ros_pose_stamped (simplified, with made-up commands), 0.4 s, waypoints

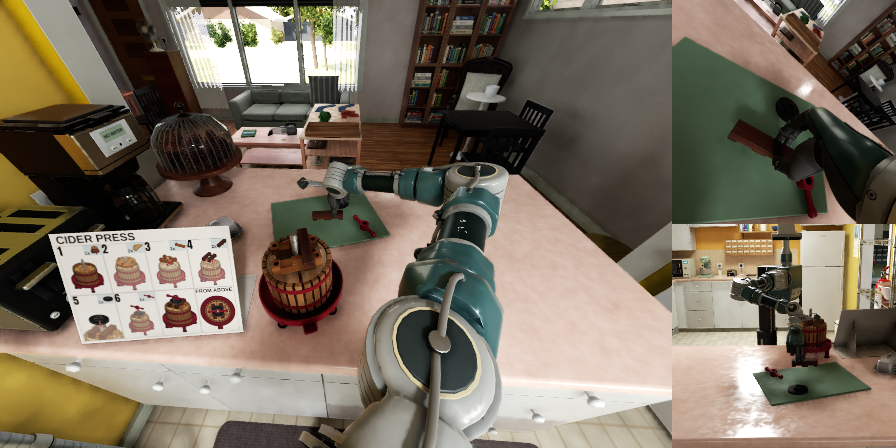R 411 -635 82, -1 0 -100, 45 -89 0, 19, tips 14 29 124, 24 63 126, 7 64 125, -10 43 56, -22 42 51. Base. Head -61 41. Camera 93 -81 591, 37 -65 -67, -87 -49 0
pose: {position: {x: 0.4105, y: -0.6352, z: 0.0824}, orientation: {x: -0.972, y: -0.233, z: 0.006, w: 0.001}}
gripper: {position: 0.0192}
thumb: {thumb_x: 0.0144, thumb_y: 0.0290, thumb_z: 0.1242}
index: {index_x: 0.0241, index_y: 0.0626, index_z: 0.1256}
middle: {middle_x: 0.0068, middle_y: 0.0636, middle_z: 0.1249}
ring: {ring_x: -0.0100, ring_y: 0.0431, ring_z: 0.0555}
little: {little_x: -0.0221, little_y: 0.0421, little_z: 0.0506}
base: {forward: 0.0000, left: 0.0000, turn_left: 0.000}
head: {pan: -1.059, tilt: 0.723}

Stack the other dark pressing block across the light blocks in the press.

pose: {position: {x: 0.4073, y: -0.5641, z: 0.1742}, orientation: {x: -0.887, y: -0.461, z: 0.000, w: 0.000}}
gripper: {position: 0.0046}
thumb: {thumb_x: 0.0170, thumb_y: 0.0540, thumb_z: 0.1152}
index: {index_x: 0.0218, index_y: 0.0489, index_z: 0.1207}
middle: {middle_x: 0.0060, middle_y: 0.0527, middle_z: 0.1201}
ring: {ring_x: -0.0102, ring_y: 0.0434, ring_z: 0.0554}
little: {little_x: -0.0214, little_y: 0.0413, little_z: 0.0510}
base: {forward: 0.0001, left: 0.0001, turn_left: 0.000}
